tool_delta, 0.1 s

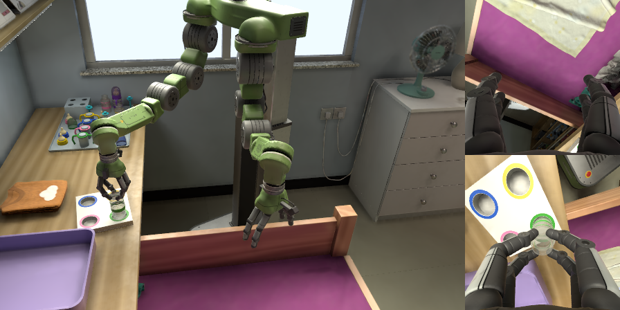R -392 854 1053, 0 100 0, 99 0 -10, 10, tips 19 -13 146, 18 13 145, -18 14 146, -18 -14 145. L 131 783 819, 0 100 0, -78 0 -62, 126, tips 18 74 147, 18 -74 147, -18 -74 147, -18 74 147. Base. Camera 977, 2 54 84, 100 -3 0

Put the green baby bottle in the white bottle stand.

R499500510500500500490t499506498i500492497m500492497r500509497 L500500500500500500500 B500500500
